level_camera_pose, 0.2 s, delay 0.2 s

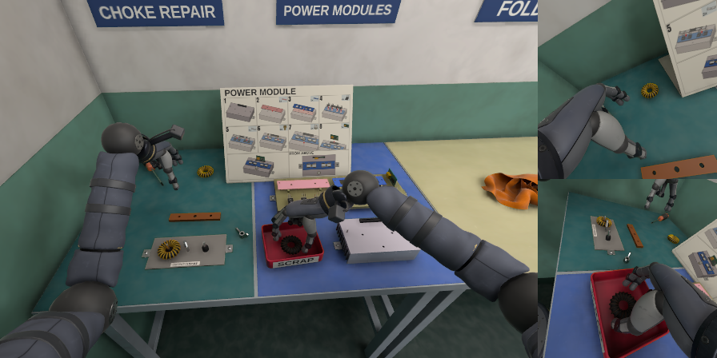R 54 536 381, -21 95 -25, -87 -6 49, 61, tips 16 6 124, 25 82 126, 7 83 126, -10 42 57, -22 41 51. L -264 459 557, 19 98 9, 22 5 -98, 88, tips 15 5 125, 24 -98 126, 7 -98 126, -10 -40 66, -21 -39 59. Base. Camera 1387, 0 66 76, 100 0 0
R514634345479595475413494549061t500500500i500500500m500500500r500500500l500500500 L434615389519598509522505402088t500500500i500500500m500500500r500500500l500500500 B500500500

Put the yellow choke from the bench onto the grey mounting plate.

R514622345477595478414490549060t500502500i499503500m500502500r500498505l501499507 L441618410536591522538508408088r500500499l500500499
